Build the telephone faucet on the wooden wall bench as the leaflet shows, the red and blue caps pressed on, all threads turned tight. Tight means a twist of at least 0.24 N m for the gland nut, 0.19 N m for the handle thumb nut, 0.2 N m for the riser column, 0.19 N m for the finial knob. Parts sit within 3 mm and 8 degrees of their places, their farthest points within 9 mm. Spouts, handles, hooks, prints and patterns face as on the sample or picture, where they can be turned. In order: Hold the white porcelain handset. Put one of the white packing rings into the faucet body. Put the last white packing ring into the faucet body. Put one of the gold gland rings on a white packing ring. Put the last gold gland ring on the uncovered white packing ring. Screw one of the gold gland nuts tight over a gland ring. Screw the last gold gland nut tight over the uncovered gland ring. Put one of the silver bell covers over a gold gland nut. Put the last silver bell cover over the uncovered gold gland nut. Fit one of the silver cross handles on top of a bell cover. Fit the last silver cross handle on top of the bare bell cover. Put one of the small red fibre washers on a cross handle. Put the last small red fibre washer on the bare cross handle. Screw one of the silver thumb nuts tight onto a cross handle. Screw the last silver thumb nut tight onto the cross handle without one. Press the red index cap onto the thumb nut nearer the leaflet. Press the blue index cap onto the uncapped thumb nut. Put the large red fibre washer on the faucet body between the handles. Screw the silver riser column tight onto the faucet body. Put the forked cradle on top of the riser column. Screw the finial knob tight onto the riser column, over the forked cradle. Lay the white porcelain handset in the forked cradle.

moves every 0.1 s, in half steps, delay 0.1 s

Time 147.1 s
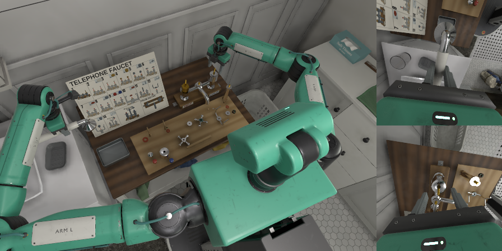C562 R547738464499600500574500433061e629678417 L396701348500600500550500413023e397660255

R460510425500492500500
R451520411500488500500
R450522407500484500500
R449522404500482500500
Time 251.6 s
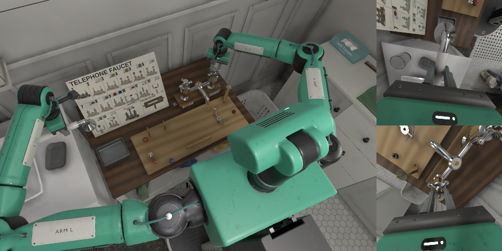C562 R547742465499600500406499533025e627665418 L396701348500600500550500413023e397660255

R504498501497616497500
R506498500497616497500
R506498500497616497500e487494502 Le500498506
R506498500496614499500 Le499504507
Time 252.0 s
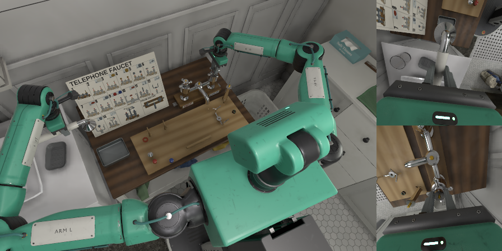C562 R547742466499600502477498597025e626663418 L396702348500600500550500413023e397659255

R507498498496614499500
R506498497496616499500
R506498497494616500500
R506498497494616500500e489492500
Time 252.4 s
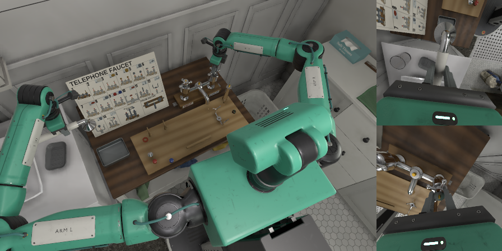C562 R547742466500600502551498586025e626663418 L396702348500600500550500413023e397660255

R505498494494614500500
R505498494496614502500
R505498494494616503500
R503498494494616503500
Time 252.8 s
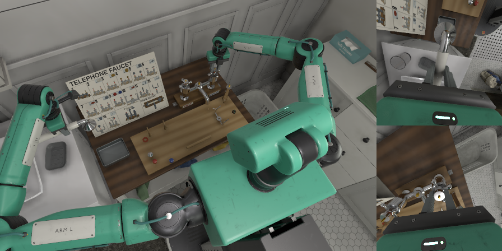C562 R547742466501600502599499515025e625660418 L396702348500600500550500413023e397660255

R503498494497616503500
R503498494497616503500e494496500
R503498494497614503500
R501498496499614504500
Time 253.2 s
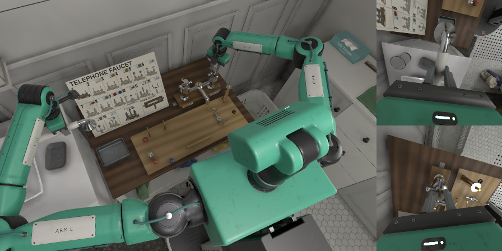C562 R548742466502600501574499432025e624659418 L396701348500600500550500413023e397660255

R501498496499616504500e494494500
R501498496500616503500
R500498497500606503500
R500498497500566503500
